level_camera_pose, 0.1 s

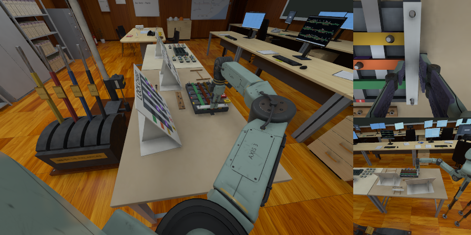R 232 452 605, 0 100 0, 12 0 -99, 25. Base. Camera 514, 0 68 73, 100 0 0
R558613401500600500512500401025 B500500500

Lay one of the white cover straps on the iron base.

R558613401500600500512500401015
